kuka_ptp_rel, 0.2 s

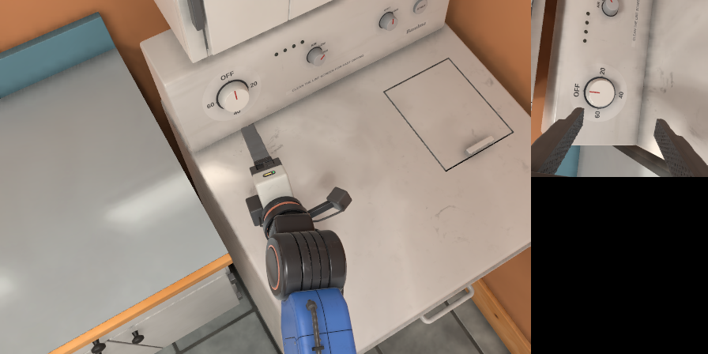R joints 22 -17 105 13 35 -111, 827 -260 162, 82 -19 -53, -54 3 -84, 91. Camera 525 -107 894, 33 -18 -93, -50 -87 0

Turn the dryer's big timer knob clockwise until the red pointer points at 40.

PTP_REL {A1 2.81, A2 1.94, A3 1.56, A4 14.81, A5 -3.60, A6 -9.71}
